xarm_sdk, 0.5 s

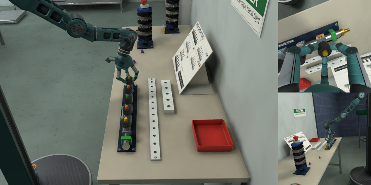R 562 -40 110, 20 7 -98, 93 30 21, 38, tips 0 -29 151, 23 13 151, -23 13 152. Base. Camera 143 -1209 895, 31 75 -58, 92 -40 -3
arm.set_servo_cartesian([561.7, -39.9, 109.5, 167.6, -0.1, 108.1])
arm.set_gripper_position(218)
arm.move_thumb(0.0, -28.8, 150.9)
arm.move_index(22.6, 13.1, 151.5)
arm.move_middle(-23.2, 13.4, 152.0)
base.move(0.0, 0.0, 0.0)

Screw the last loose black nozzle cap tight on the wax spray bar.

arm.set_servo_cartesian([562.1, -38.2, 112.9, 167.7, 0.0, 174.1])
arm.set_gripper_position(193)
arm.move_thumb(0.0, -29.0, 150.9)
arm.move_index(20.4, 11.5, 150.7)
arm.move_middle(-19.7, 11.7, 151.7)
base.move(0.1, 0.0, 0.0)
